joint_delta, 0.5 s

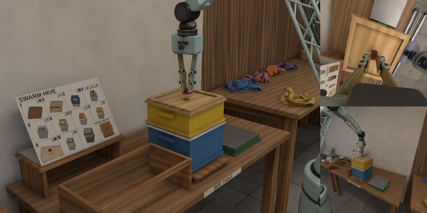R joints 0 23 103 -1 54 80, 732 -11 389, 0 -2 -100, -98 -19 1, 20. Torso joints 85. Base. Camera -290 1264 874, 64 -69 -34, -73 -68 -1

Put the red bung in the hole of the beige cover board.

R500507505517489494480 B500500500
